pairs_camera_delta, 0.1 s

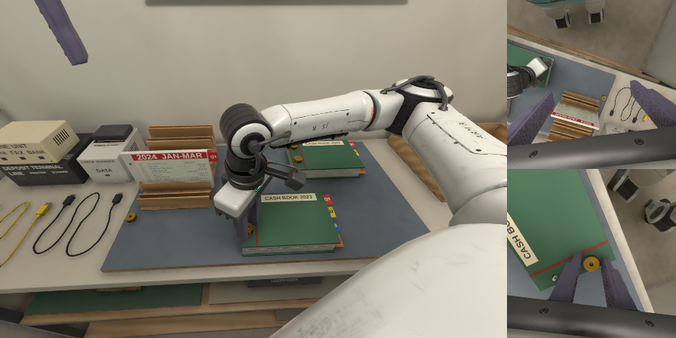R -13 134 457, 0 73 69, -51 59 -63, 34. L -203 -73 130, 0 72 69, -87 34 -36, 128. Base. Head -30 43. Camera 493, 0 -73 -69

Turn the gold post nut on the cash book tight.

R: position x=+0 y=+0 z=+0 rotation rx=+0.0 ry=-15.8 rz=-15.0 grip=-34 | L: position x=+0 y=+0 z=+0 | head pan=+0.1 tilt=-0.1
